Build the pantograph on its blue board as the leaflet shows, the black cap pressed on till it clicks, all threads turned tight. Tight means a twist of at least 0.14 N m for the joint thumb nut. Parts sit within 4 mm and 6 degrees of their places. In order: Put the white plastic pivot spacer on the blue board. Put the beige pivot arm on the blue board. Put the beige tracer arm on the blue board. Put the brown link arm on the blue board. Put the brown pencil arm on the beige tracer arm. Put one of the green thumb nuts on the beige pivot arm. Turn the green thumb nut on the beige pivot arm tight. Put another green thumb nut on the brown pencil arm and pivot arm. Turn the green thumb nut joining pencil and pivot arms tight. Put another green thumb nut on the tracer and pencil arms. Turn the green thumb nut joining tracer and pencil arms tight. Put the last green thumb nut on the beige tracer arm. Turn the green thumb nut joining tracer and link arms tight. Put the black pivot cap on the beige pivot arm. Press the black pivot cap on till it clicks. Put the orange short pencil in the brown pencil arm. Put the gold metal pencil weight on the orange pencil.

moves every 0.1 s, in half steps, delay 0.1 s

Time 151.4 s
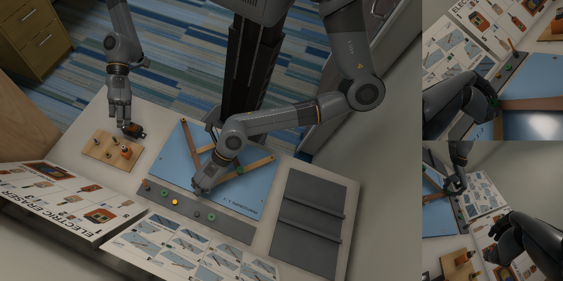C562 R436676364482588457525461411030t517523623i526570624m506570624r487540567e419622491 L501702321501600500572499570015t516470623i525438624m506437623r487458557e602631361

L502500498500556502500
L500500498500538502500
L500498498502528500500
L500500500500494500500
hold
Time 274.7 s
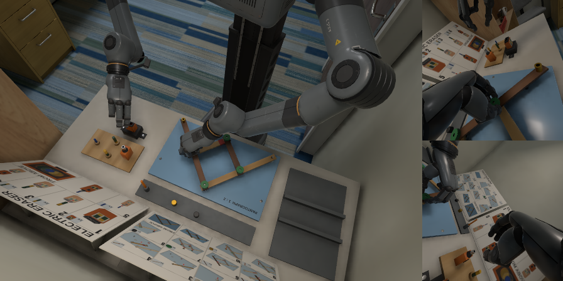C562 R436675364482588457524461411030t517523623i526570624m506570624r487540567e420622491 L490702351500600499597500525014t521468623i525437625m506440624r487460559e573591334

Lt497478492i499513496m500509496
L500500500500500500500r500499499
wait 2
Lt496479492r500499500
hold
L500500502500498500500t497486495i499509497m500506497
L500498500500488500500t499497499i500502499m500501499r500501500
L500498500500480500500t500501500i500499500m500499500
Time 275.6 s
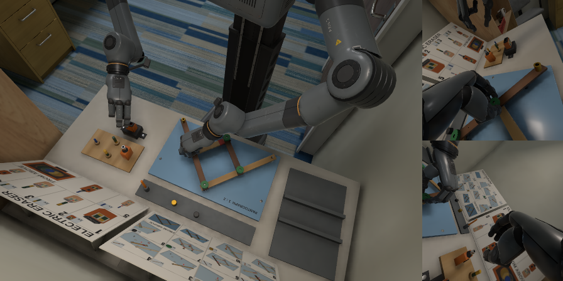C562 R436675364482588457524461411030t517523623i526570624m506570624r487540567e420622491 L490702351500600499597500525014t520469623i525437625m506440624r486457557e573591334

L500498502500484500500t500501500i500499500m500499500
L500498500500490500500t500501500i500498500m500498500
L500496500t500502500i500498500m500498500
L500492500t500505500i500495500m500493500r500501502
L500480500t498505500i500496500m500493500r500501505
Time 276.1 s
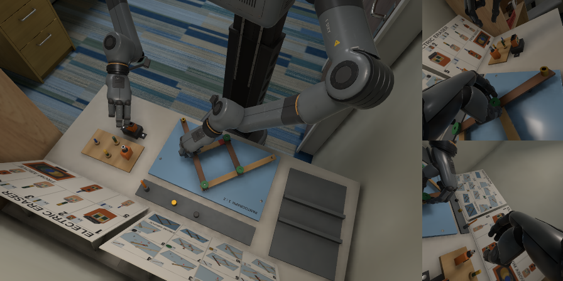C562 R436675364482588457524461411030t517523623i526570624m506570624r487540567e420622491 L490701351500600499593500537020t520472623i525434625m506437624r487458557e573591334

L503472493500498500500t498503500i500498500m500495500r500501507
L509468472500494500500t498501500m500499500
L519470444500490500500r500500505e524464500
L528482416500486500500t499500501e533470502
L533494399500482500500r500500502e535480504
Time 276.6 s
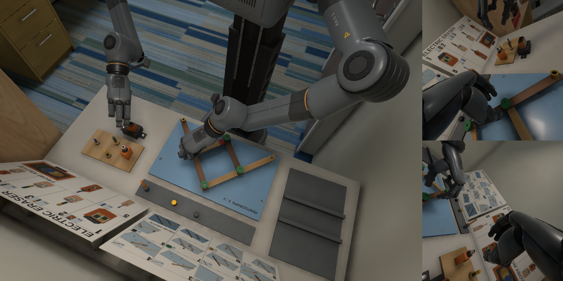C562 R436675364482588457524461411030t517523623i526570624m506570624r487540567e420622491 L492694345500600499592500540029t518476623i526430625m506430624r487459564e576585334

L534500401500484500500t499500500
L527504418500486500500
L519510444500490500500
L511512468500494500500
L506506485
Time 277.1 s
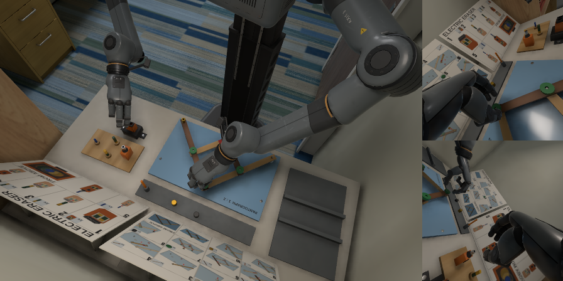C562 R436675364482588457524461411030t517523623i526570624m506570624r487540567e420622491 L500695322500600500585500552029t517476623i526430625m506431624r487459566e584583335

hold
hold
L500512502
L500526502
L498530500
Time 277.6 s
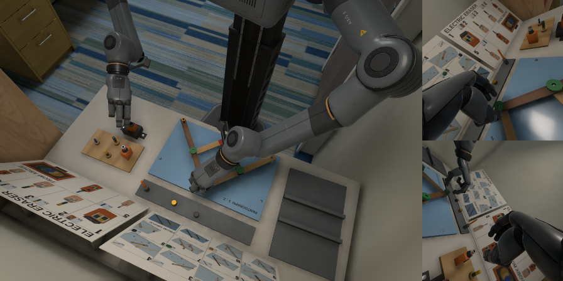C562 R436675364482588457524461411030t517523623i526570624m506570624r487540567e420622491 L500696320500600500585500553029t517476623i526430625m506431624r487459566e584585335

L500526500
L500514500
hold
hold
L500500502500498500500
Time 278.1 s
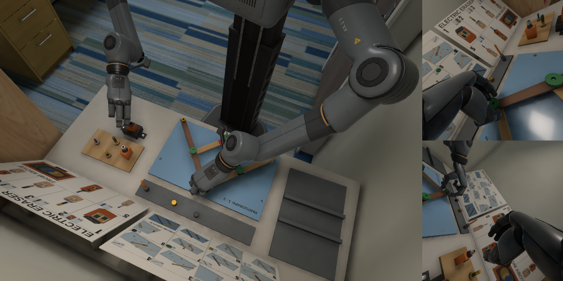C562 R436675364482588457524461411030t517523623i526570624m506570624r487540567e420622491 L500702320500600500585500553029t517476623i526430625m506431624r487459566e583590335

hold
hold
L500500500500502500500t500498500i500503500m500502501
L500500500500504500500t500495500i500505500m500504501
Li499505500m500505500
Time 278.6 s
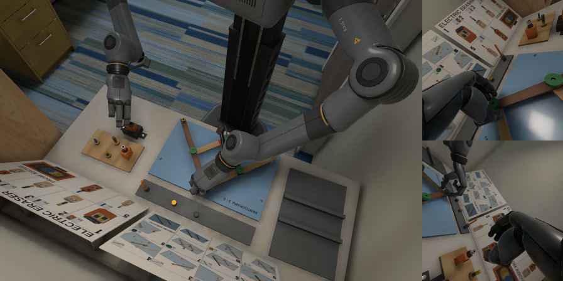C562 R436675364482588457524461411030t517523623i526570624m506570624r487540567e420622491 L500702321500600500585500553028t517476623i526431625m506431624r487459566e583590335

L500498498500502500500t500496500i499505500m500506500
L500498498500504500500t500496500i500505500m500505500
Lt500495499i500503499m500502499
L500500500500504500500t502483495i499507497m500506496r500500498
L502500500500506500500t503473490i499512495m500511494r500500497
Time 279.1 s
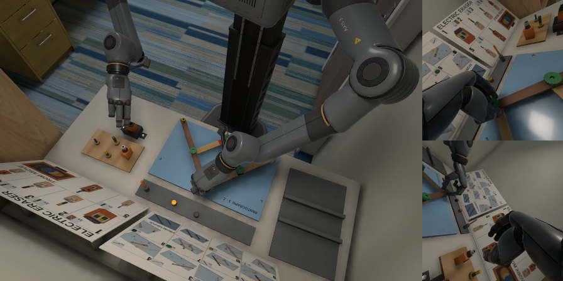C562 R436675364482588457524461411030t517523623i526570624m506570624r487540567e420622491 L500702320500600500586500551019t517472624i525437625m506437625r487459566e584590335

L500498500500512500500t503472489i499514495m500512494
L500498500500518500500t503472489i499516495m500514495r500500497
L500498500500524500500r500500497
L500500500500526500500
L500500500500526500500t502473489m500512494r500500497
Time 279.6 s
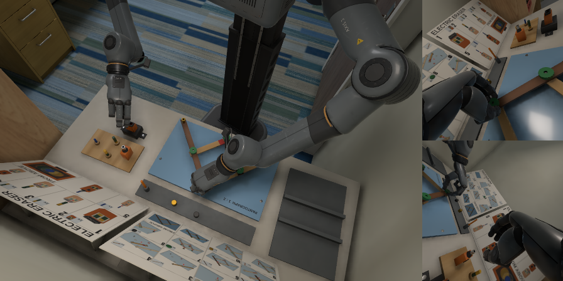C562 R436675364482588457524461411030t517523623i526570624m506570624r487540567e420622491 L500702320500600499592500539015t517469623i525437625m506439624r487459562e585591336

L500500500500522500500t502476491i499514495m500510495
L500500500500514502500t501478492i499513496m500508496r500499497
Lt500479493i499512496
Lt499480493m500507497r500499498
Lt499481493r500499499
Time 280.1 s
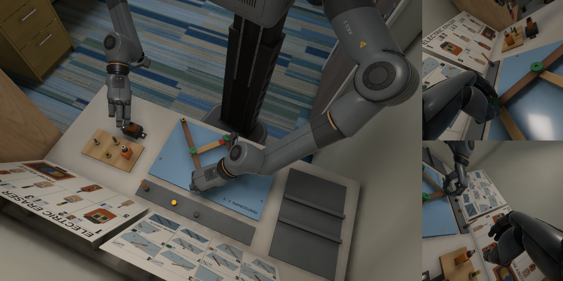C562 R436675364482588457524461411030t517523623i526570624m506570624r487540567e420622491 L500702320499600499597501524014t519469623i525437625m506439624r487459558e588594337

L500498500500502500500t499482494i499512496m500506497r500499499
L500498500500516500500
L500500500500530500500
L500500500500522500500t499480493m500507497
hold
Lt499479492i499514495m500507497
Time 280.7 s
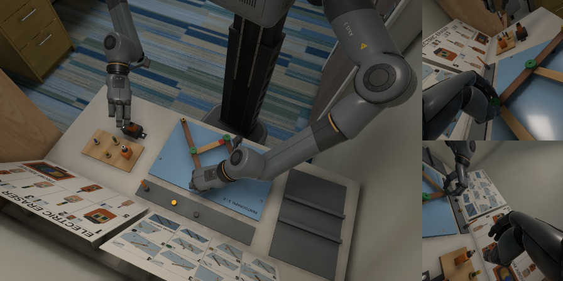C562 R436675364482588457524461411030t517523623i526570624m506570624r487540567e420622491 L501702320499600499599501510014t519469623i525437625m506440623r486457556e589595337

L498498502500502500500t499478492
hold
L500500502500504500500t498477492i499515495m500508497
L500500502500512500500
L498498502500520500500
Lt498479492i499514495m500507497
